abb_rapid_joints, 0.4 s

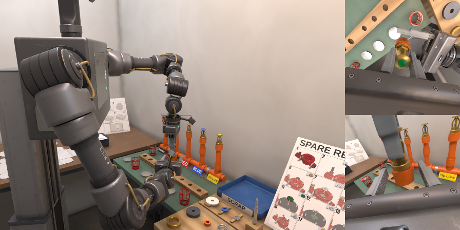R joints 20 6 -71 79 -2 10 -160, 399 204 186, 31 95 0, 95 -31 0, 66. L joints 90 28 -112 124 -71 -13 165, 398 196 237, 0 0 -100, -32 -95 0, 28. Torso joints 902. Base. Camera 268 -837 668, 12 96 -25, 99 -12 1
T_ROB_R: MoveAbsJ [19.7,5.5,-70.9,79.4,-2.4,10.2,-159.8], vmax, fine, tool0;
T_ROB_R: g_MoveTo 66.4;
T_ROB_L: MoveAbsJ [89.5,28.4,-112.2,124.4,-71.4,-12.7,165.4], vmax, fine, tool0;
T_ROB_L: g_MoveTo 28.4;
Set_torso [901.5];
Set_base [0.0,0.0,0.0];

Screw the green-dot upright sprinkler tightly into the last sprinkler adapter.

T_ROB_R: MoveAbsJ [19.9,5.2,-70.9,79.1,-2.4,10.0,-159.8], vmax, fine, tool0;
T_ROB_R: g_MoveTo 32.4;
T_ROB_L: MoveAbsJ [89.5,28.6,-112.1,124.3,-71.4,-12.7,166.6], vmax, fine, tool0;
T_ROB_L: g_MoveTo 0.2;
Set_base [-0.1,0.0,0.0];
